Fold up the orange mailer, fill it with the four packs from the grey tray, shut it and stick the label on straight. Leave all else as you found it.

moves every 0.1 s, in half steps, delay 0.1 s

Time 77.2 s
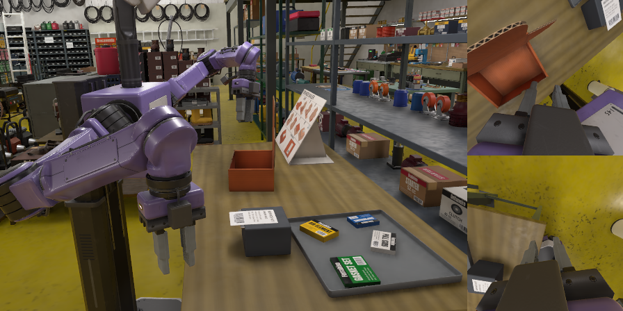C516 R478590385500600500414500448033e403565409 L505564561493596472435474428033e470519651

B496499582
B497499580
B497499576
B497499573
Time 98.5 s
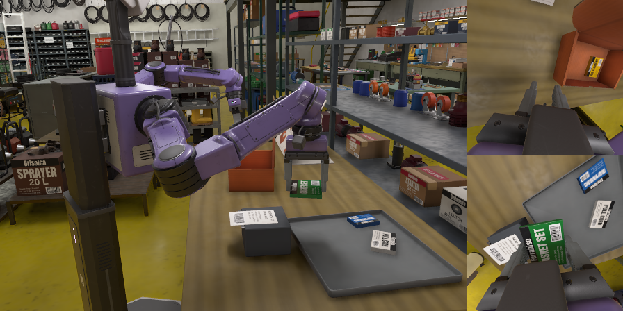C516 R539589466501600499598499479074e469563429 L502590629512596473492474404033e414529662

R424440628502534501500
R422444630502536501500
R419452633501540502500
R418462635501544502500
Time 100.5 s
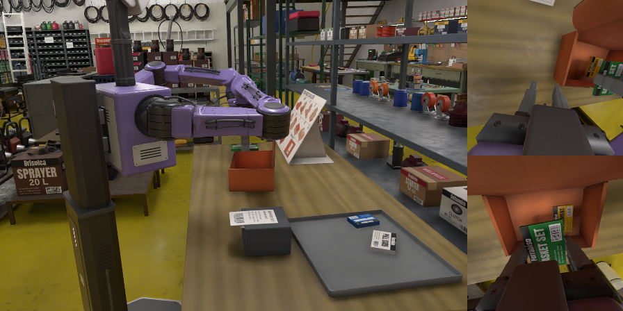C516 R507596584499600499498499400074e524554503 L502590629512596474492474404033e414530662

hold
R501500502
hold
hold
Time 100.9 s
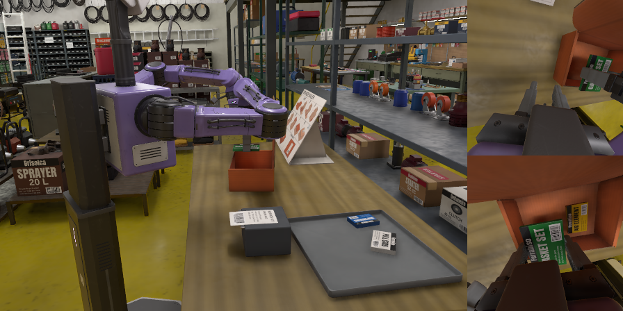C516 R509598590499600500493500400074e524555509 L502590629512596473492474404033e414530662

Re502482494
Re502444494 Le501496498
Re499410496
Re493392496
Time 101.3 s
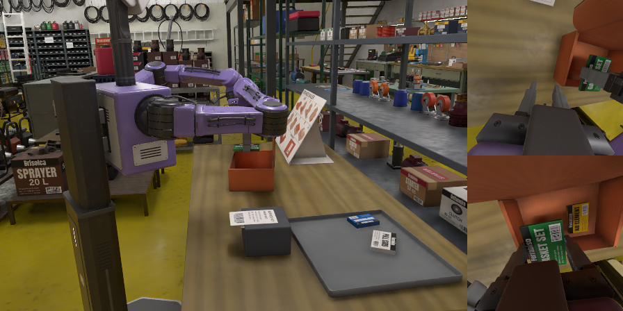C516 R509598591500600500493500400074e524552509 L502590629512596473492474404033e414529662

Re484384498
Re474382503
Re464382510
Re456386517
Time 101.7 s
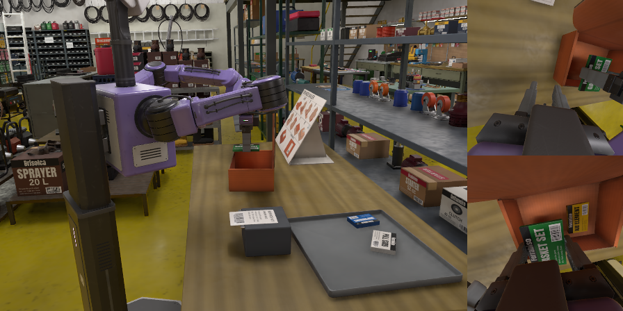C516 R509598591500600500493500400074e522533509 L502590629512596473492474404033e414529662

Re446388522
Re435392529
Re426398535
Re418408541
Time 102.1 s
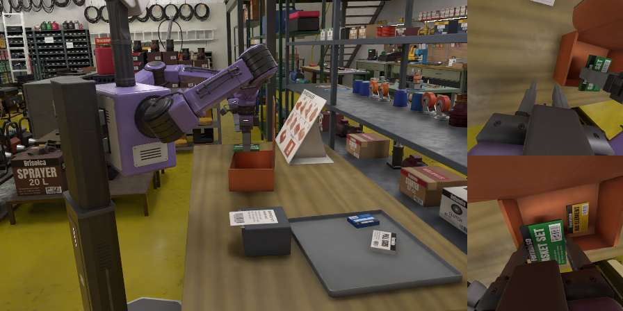C516 R509598591500600500493500400074e513514512 L502590629512596473492474404033e414529662

Re412418546
Re409428551
Re404440554
Re408454553
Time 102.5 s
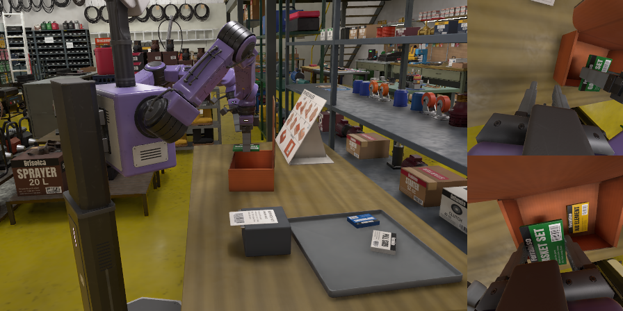C516 R509598591500600500493500400074e499499520 L502590629512596473492474404033e414529662

hold
hold
hold
hold
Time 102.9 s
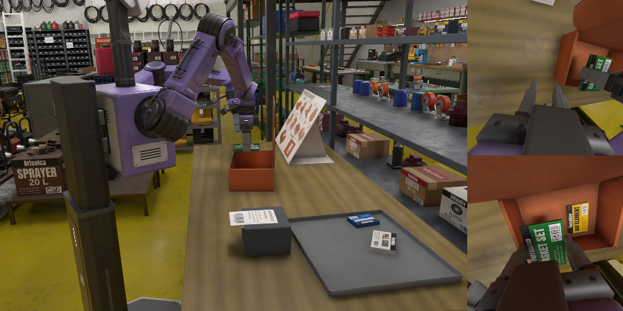C516 R509598591500600500493500400074e487494526 L502590629512596473492474404033e414529662

hold
hold
R509528498
R517560499
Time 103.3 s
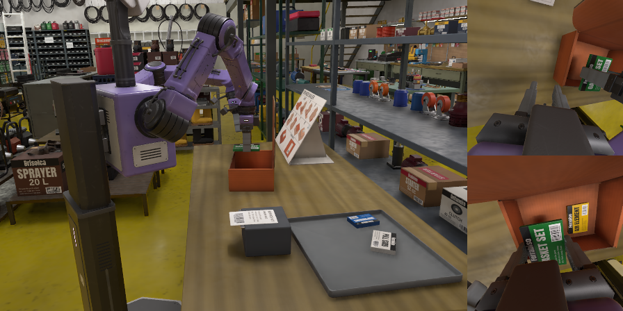C516 R509598591500600500493500400074e487493526 L502590629512596473492474404033e414529662

R517590499
R511602499
R502594499
R501580498
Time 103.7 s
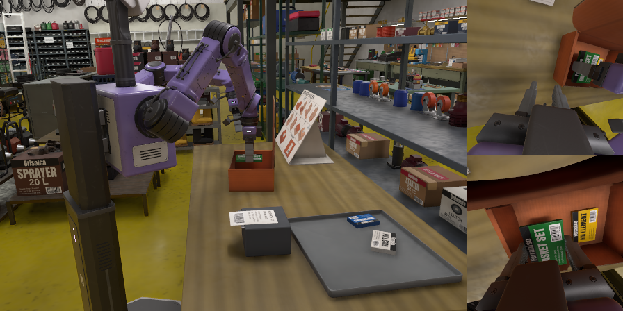C516 R511610591499600500493500400074e491499532 L502590629512596473492474404033e414529662

R498558499
R500540500
R500522500
hold
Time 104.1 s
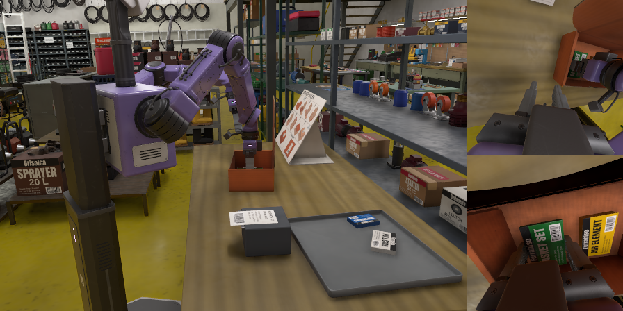C516 R511622591500600500493500400074e493505537 L502590629512596473492474404033e414529662

hold
hold
R500500500500500500512
hold
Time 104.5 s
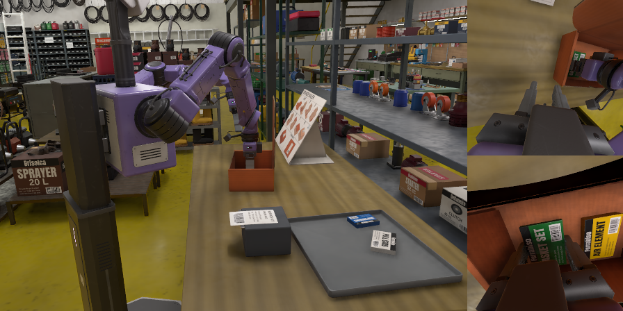C516 R511623591500600500493500400074e493505538 L502590629512596473492474404033e414529662

hold
hold
R500496500
R500478500
R500454500
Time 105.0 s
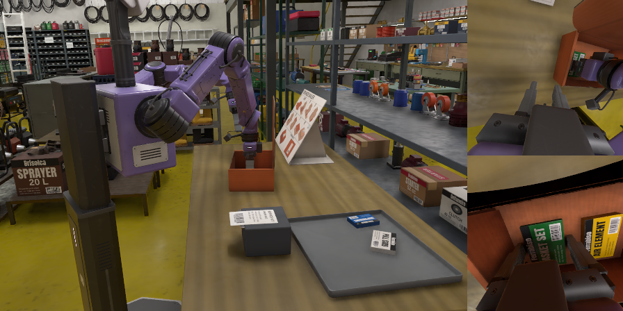C516 R511623591500600500493500400086e493505538 L502590629512596473492474404033e414529662

R500420500
R499392498
R497378482500498500500e475440433
R492380462500494500500e474440418
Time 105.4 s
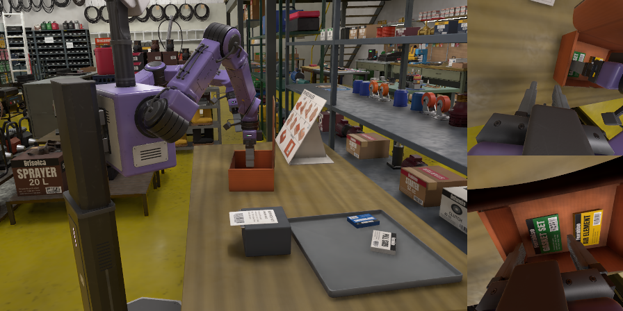C516 R511609591500600500493500400086e490499533 L502590629512596473492474404033e414529662

R483392429500486500500e474438395
R479404398500480500500e469442375
R479414376500476500500e468450356
R482422366498474501500e467466347
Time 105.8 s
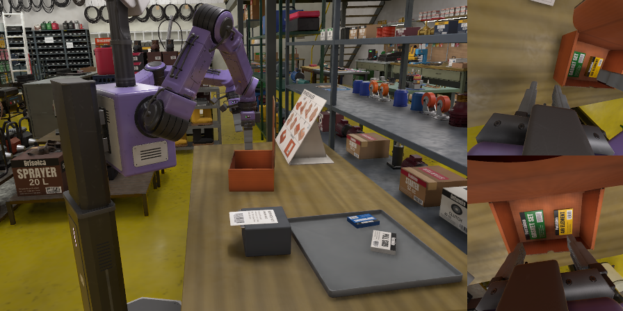C516 R509591578500600501501501400086e485489516 L502590629512596473492474404033e414529662

R489434370498474501500e485490342
R497446379498474501500e532536322
R504456383498472501500e575592303
R517464380498470501500e595650296
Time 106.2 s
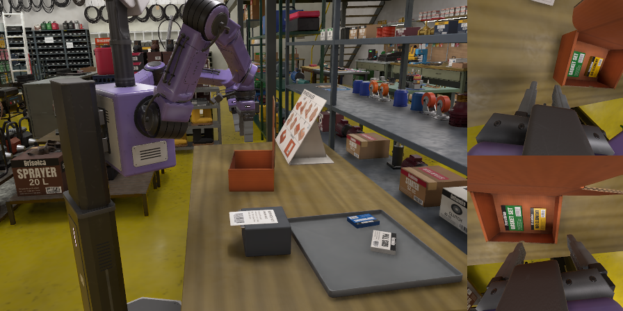C516 R507579557500600501516501401086e483486488 L502589629512596473492474404033e414529662

R530472373498470499500e587696311
R545482365498468499500e565730338
R556492360499464498500e536748373
R568508361498462499500e507742410
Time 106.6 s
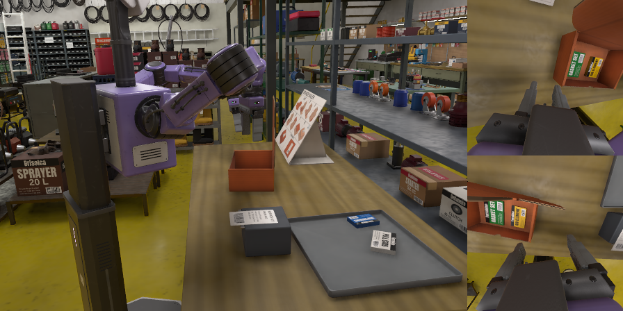C516 R512574535499600501535502406086e498516455 L502590629512596473492474404033e414529662

R579520367498462499500e485712442
R589532371496464499500e467660464
R594542375496466499500e454610470
R597548378496468499500e451568474
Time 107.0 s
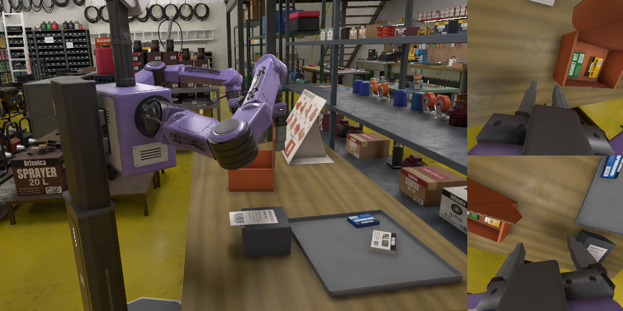C516 R526577513499600502555502416086e497554442 L502590629512596473492474404033e414529662

R600552381496468499500e457540477
R603556386496468499500e466522482
R606560391496470499500e483516493
R607562395496470499500e494510498
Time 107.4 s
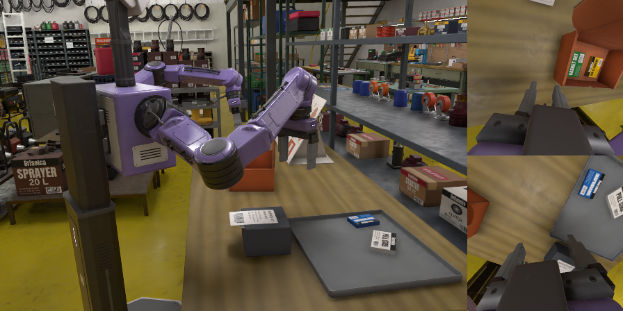C516 R543585493499600501570502428086e490563438 L502590629512596473492474404033e414529662

R609562396499472498500e503504503
R610562398499472498500
R610562398499474498500
R610562398499474498500
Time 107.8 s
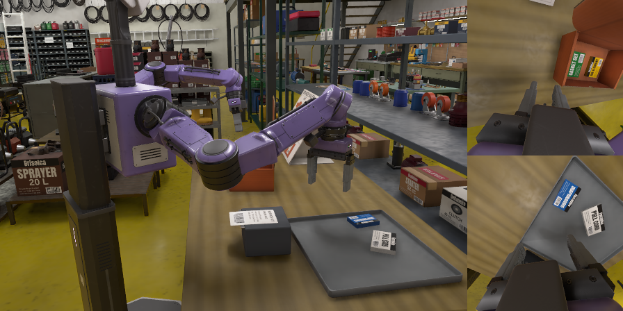C516 R561596476499600501581502441086e490564438 L502590629512596473492474404033e414529662

R610562398499474498500
R608562398499476498500
R603556400497478497500
R578536424495484495500
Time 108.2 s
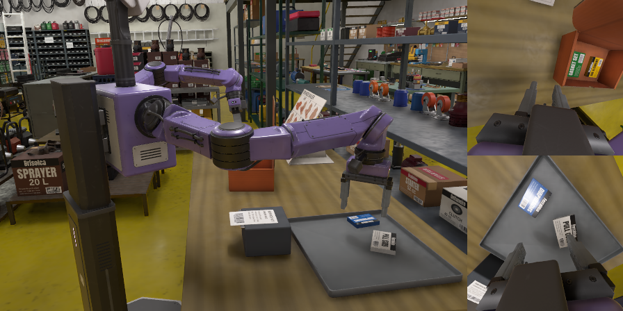C516 R579607460497600502589503454086e497555442 L502590629512596473492474404033e414529662

R546514455
R519502483
hold
hold
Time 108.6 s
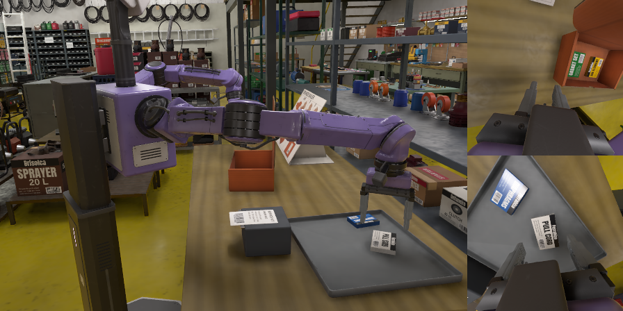C516 R587610453499600500591501459086e504543449 L502590629512596473492474404033e414529662

hold
R505528504500498500497
R507552506500496500496
R505566505500496500497
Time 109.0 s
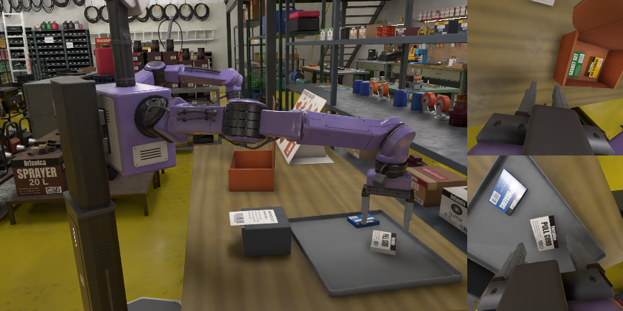C516 R587612453500600500591500459082e504543449 L502590629512596473492474404033e414529662

R505562504
R502550501501498498497
R500536500
R500522500500500500497
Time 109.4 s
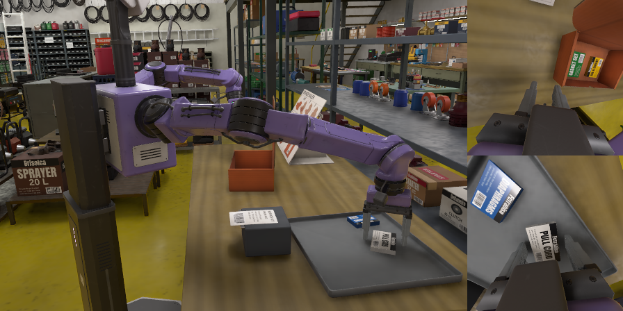C516 R588622454500600500592500461077e507544452 L502590629512596473492474404033e414529662

hold
R500504500500500500497
hold
hold
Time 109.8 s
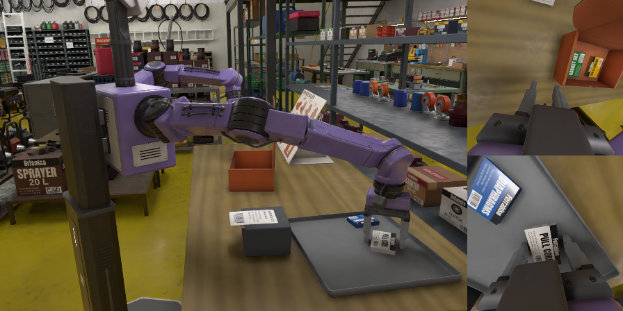C516 R588624454500600500592500461071e508544453 L502590629512596473492474404033e414529662

hold
R500504500500500500497
R500504500500500500496
R500504500500500500497
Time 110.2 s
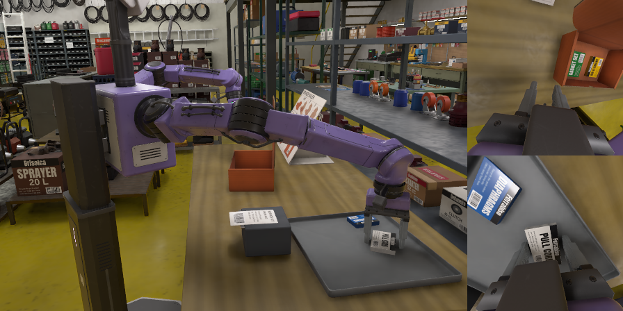C516 R588624454500600500592500461067e508544453 L502590629512596473492474404033e414529662

hold
R501504498500500500497
hold
R501504498500500500497
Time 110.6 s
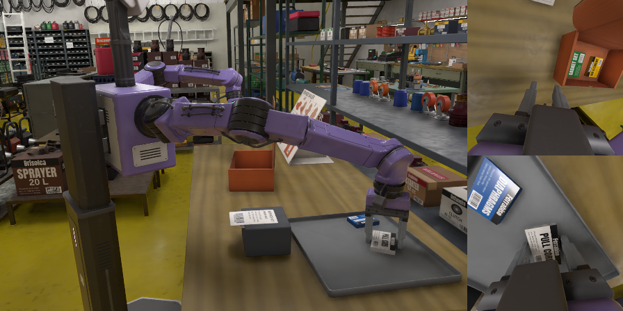C516 R588624454500600500592500461063e508544453 L502590629512596473492474404033e414529662

hold
R501504498500500500497
hold
R500504500500500500497
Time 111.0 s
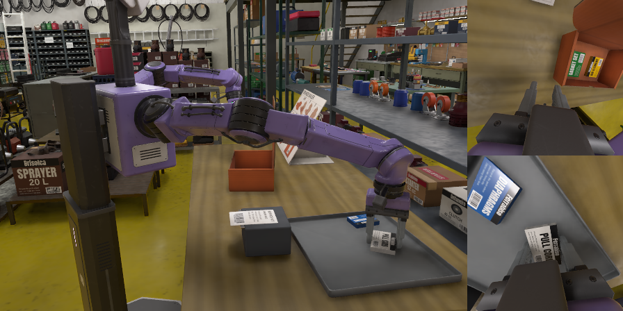C516 R588624454500600500592500461057e508544453 L502590629512596473492474404033e414529662

hold
R500504500500500500497
hold
R501494498
R501478498
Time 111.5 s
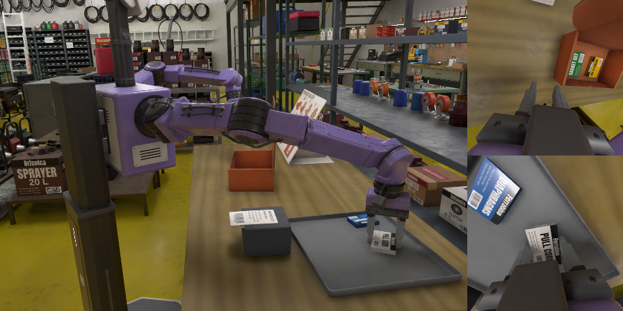C516 R588624454500600500592500461054e508544453 L502590629512596473492474404033e414529662

R491454504500502500500
R475434516500506500500
R448426537501510502500
R420428561501514502500e429602434
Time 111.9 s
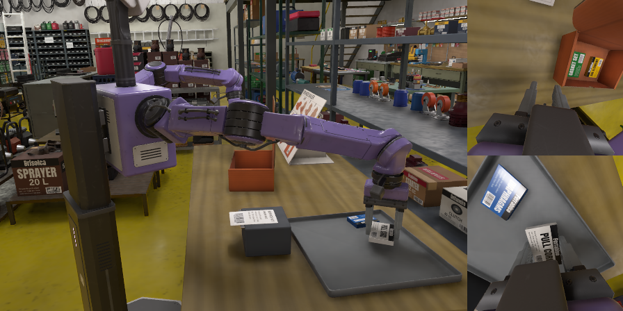C516 R586616455500600500591500459054e505544449 L502590629512596473492474404033e414529662

R402430574500518500500e426622446
R392428571497524497500
R387424570496526499500
R384424573498528499500
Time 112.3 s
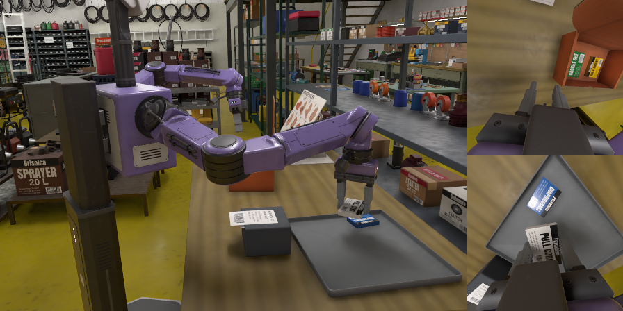C516 R570604467501600501586500449054e493562440 L502590629512596473492474404033e414530662

R383426575499528502500
R384430577499528502500
R384432579501530504500
R383432583501530504500
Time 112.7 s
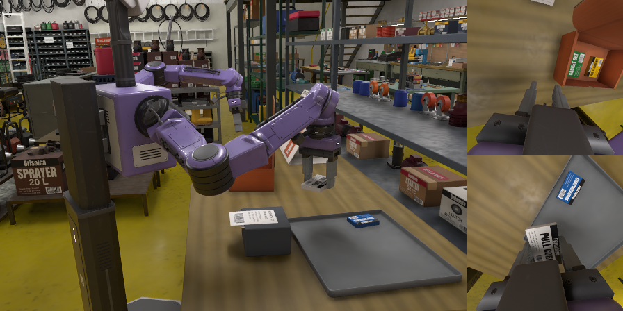C516 R550592480502600500577499436054e485566436 L502590629512596473492474404033e414529662

R384434586501534504500
R385436590499536502500
R387444597499538502500
R391450604501540502500
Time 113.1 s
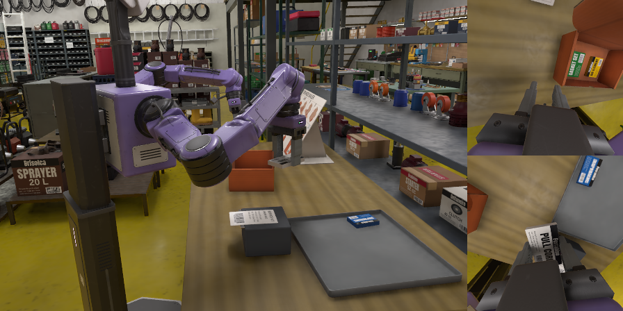C516 R531580495502600500562499422054e483560434 L502590629512596473492474404033e414529662

R399464613501544504500
R407478621501546504500
R421498631501548504500
R436516638501546502500
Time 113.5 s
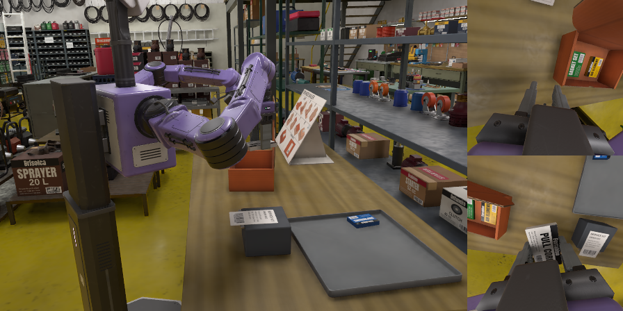C516 R514574514501600500540499408054e491552438 L502590629512596473492474404033e414529662

R453536643501544502500
R468552643501542502500e590444607
R480564642502538501500e584456615
R492572639502534501500
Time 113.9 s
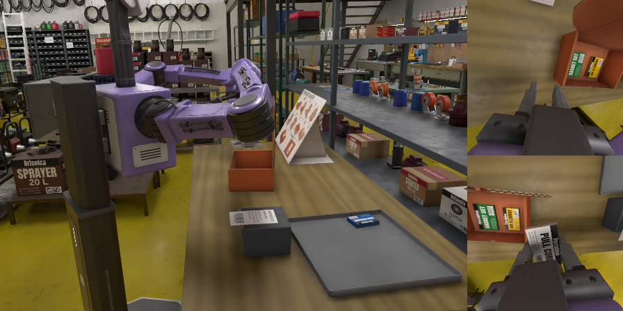C516 R507580537500600499515499401054e508542453 L502590629512596473492474404033e414529662

R499580637502532501500
R503586634504530501500
R504574609504522499500e538512608
R502546567504514499500
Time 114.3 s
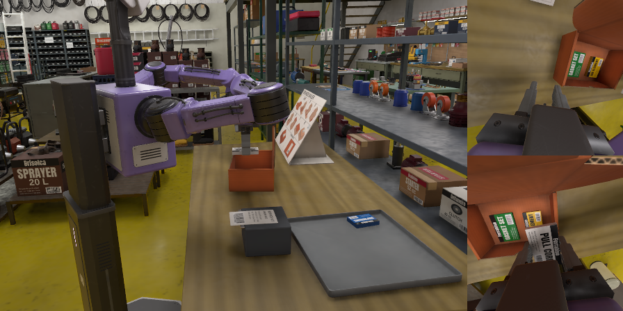C516 R507594560500600499496499400054e519538475 L502590629512596473492474404033e414529662

R500520529
hold
hold
hold
